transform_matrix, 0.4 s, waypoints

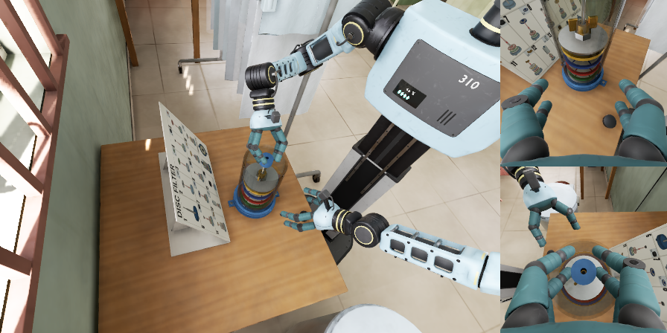R 376 -205 270, 31 64 -70, 90 -44 0, 23, tips 19 -20 131, 19 20 131, -19 24 132, -19 -24 132. L 359 -62 161, 5 -78 -62, -100 -7 1, 99, tips 19 58 131, 19 -58 131, -19 -58 131, -19 58 131. Base. Camera 771 34 848, -47 -35 -81, -73 67 13
right matrix: 0.305 0.899 0.313 0.376 0.628 -0.437 0.644 -0.205 0.716 0.001 -0.698 0.270; gripper: 0.023; thumb: 0.019 -0.020 0.131; index: 0.019 0.020 0.131; middle: -0.019 0.024 0.132; ring: -0.019 -0.024 0.132
left matrix: 0.051 -0.997 0.053 0.359 -0.621 -0.073 -0.780 -0.062 0.782 0.007 -0.623 0.161; gripper: 0.099; thumb: 0.019 0.058 0.131; index: 0.019 -0.058 0.131; middle: -0.019 -0.058 0.131; ring: -0.019 0.058 0.131
base: 0.000 0.000 0.000

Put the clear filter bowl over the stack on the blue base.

right matrix: 0.303 0.899 0.315 0.375 0.629 -0.437 0.643 -0.205 0.716 0.003 -0.698 0.257; middle: -0.019 -0.016 0.111; ring: -0.019 0.017 0.111
left matrix: 0.051 -0.997 0.053 0.359 -0.621 -0.073 -0.780 -0.062 0.782 0.006 -0.623 0.161
